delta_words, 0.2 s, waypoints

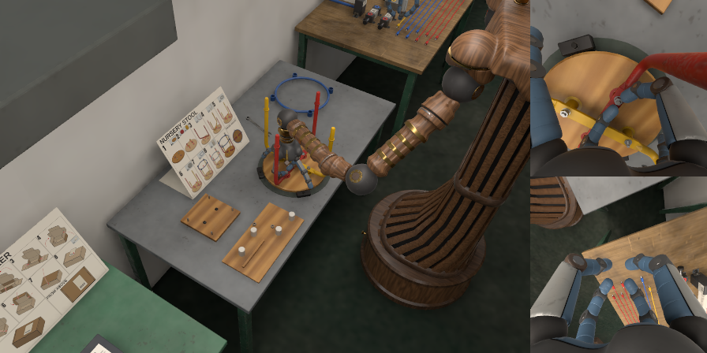R 655 1190 2082, 0 100 0, 13 0 99, 40, tips 0 -30 179, 30 0 179, 0 30 179, -29 0 178. L 102 1539 1365, 2 99 -13, -73 -8 -68, 18, tips 0 18 163, 142 0 160, -5 -19 163, -139 0 161. Base. Camera 1579, 1 75 66, 100 -1 0

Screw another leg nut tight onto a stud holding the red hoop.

R right 0 open 1i500500500m500500500r500500500 L right 0 close 1t500500500i501500500m500500500r498500499 B500500500
